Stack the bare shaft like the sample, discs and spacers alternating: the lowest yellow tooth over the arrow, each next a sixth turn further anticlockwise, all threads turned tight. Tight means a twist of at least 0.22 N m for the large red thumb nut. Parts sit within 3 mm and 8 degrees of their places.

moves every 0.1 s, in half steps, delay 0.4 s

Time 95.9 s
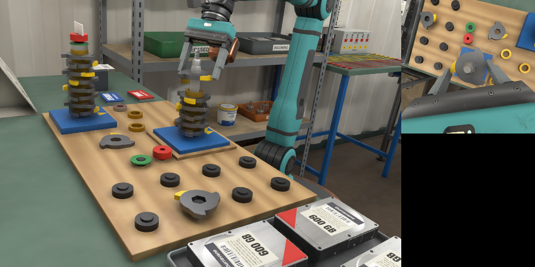C522 R502555467479589460412500547081

hold
hold
hold
R502496502500500500513
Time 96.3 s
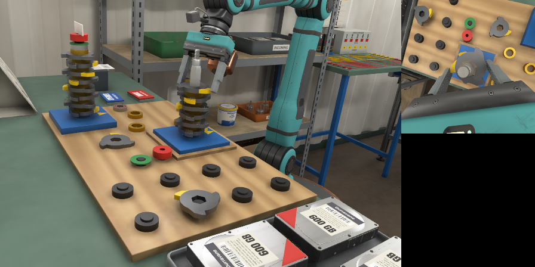C522 R502561467479589460412500547081

R502492502
R502476502
R502460504
R507456514498494500500
R511460528498486500500
R514482551500468500500
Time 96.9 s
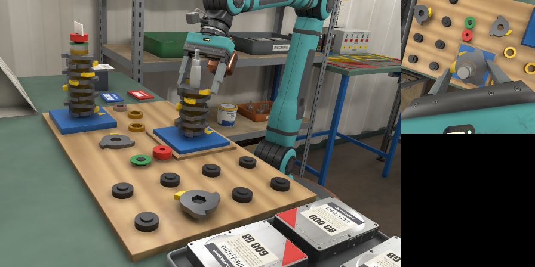C522 R502561467479589461412500547081

R509504574500450500489
R498532580500432500500
R483554577500420500479
R471574567500410500500
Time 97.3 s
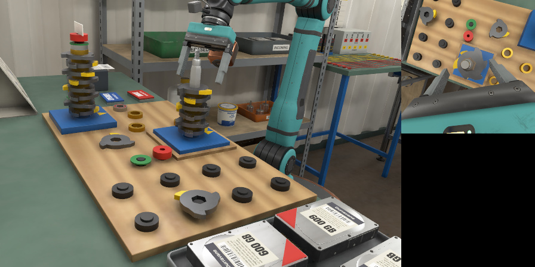C522 R503555469481589459410500543094

R463584562500402500489
R463590564500400500500
R463592566500402500500
R473582561500418500500
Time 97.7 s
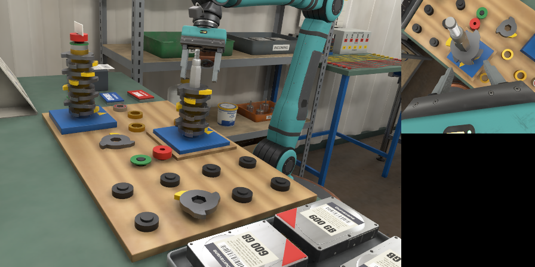C522 R502561481497589455400500507069

R480570551500436500500
R490550537500458500500
R497534522500476500500
R498520510500488502500
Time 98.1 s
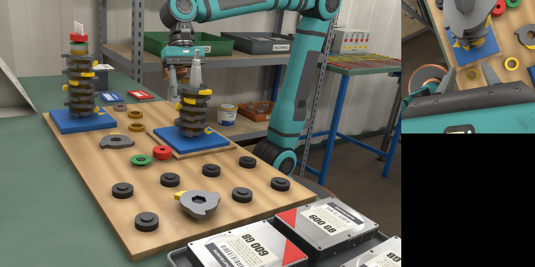C522 R496575491521589460411500454058

R500512506
hold
hold
hold
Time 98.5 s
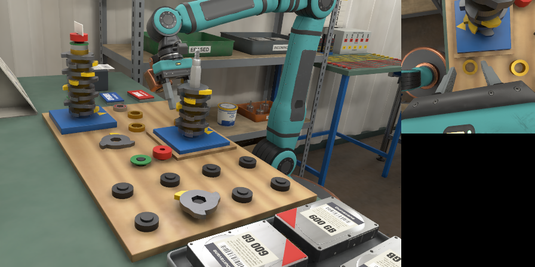C522 R494584497530589466425500434058

R500514500
R500530498
R500544498
R500544500
R502534502
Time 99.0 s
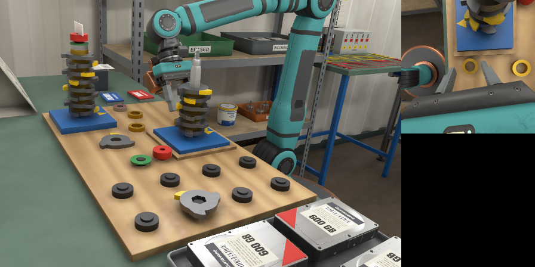C522 R494585498530589466426500433058

R502524502500500500500
hold
R502506500500500500472
hold
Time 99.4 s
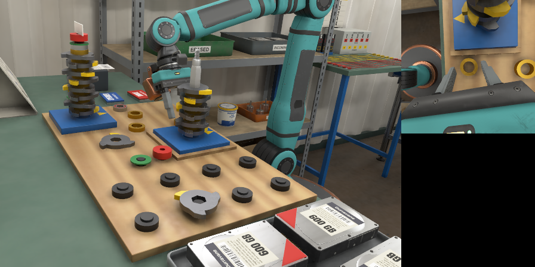C522 R493591497530589466426500433058

hold
hold
R500496500
R500478502
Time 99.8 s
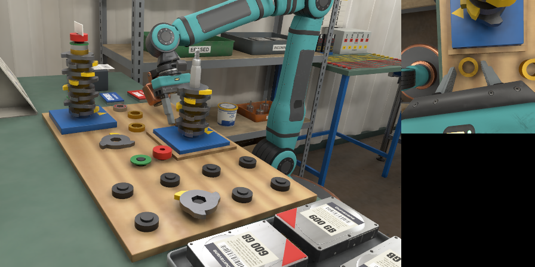C522 R493595497530589466426500433057

R502454500500498500500
R504414498500494500500
R508380494500486500500
R512356489500478500500
R515346485500470500500
